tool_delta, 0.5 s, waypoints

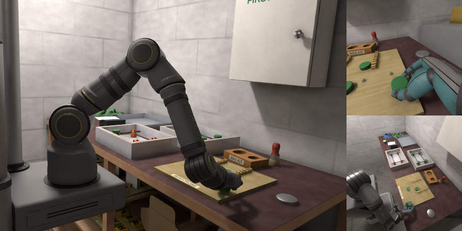R 175 346 839, -5 64 77, 100 0 6, 20, tips 13 16 105, 13 61 106, 6 36 54. Camera 1199, 1 17 99, 100 -6 0

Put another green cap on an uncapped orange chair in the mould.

R605473494503500497485t501512498i501488498m500501499
